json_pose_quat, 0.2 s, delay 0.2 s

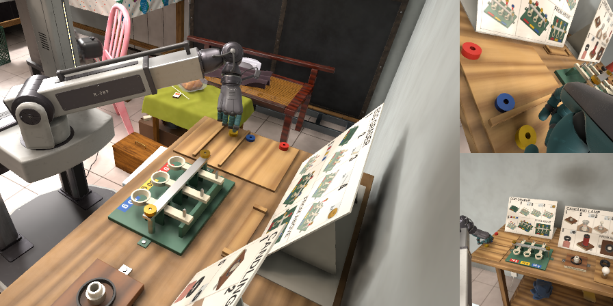R 557 331 31, 0 0 -100, 60 -80 0, 18, tips 16 22 105, 17 74 105, 7 36 86, -8 31 78, -18 32 70. Base. Camera 1022 -488 658, -39 69 -61, 83 55 9
{"arm": {"position": [0.557, 0.331, 0.031], "rotation": [0.001, 0.949, 0.315, 0.001], "gripper": 0.018, "thumb": [0.016, 0.022, 0.105], "index": [0.017, 0.074, 0.105], "middle": [0.007, 0.036, 0.086], "ring": [-0.008, 0.031, 0.078], "little": [-0.018, 0.032, 0.070]}, "base": [0.000, 0.000, 0.000]}

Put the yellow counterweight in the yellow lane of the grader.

{"arm": {"position": [0.558, 0.331, 0.015], "rotation": [-0.003, 0.949, 0.315, 0.002], "thumb": [0.017, 0.022, 0.104], "index": [0.017, 0.073, 0.105], "middle": [0.006, 0.036, 0.086]}}
